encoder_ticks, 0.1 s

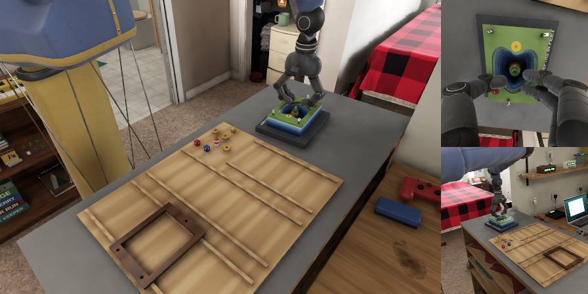R joints 96 4 -113 78 -68 10 -4, 819 127 947, 0 1 -100, -98 19 1, 26, tips 0 -25 159, 15 24 161, -15 24 160. Torso joints 806. Camera 953 -728 1438, -35 69 -63, 91 42 -4
3136,2093,764,2936,1269,2163,2003,26,0,-25,159,15,24,161,-15,24,160,806

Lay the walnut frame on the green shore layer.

3160,2118,780,2971,1249,2173,2011,61,0,-44,170,15,44,175,-15,44,174,806
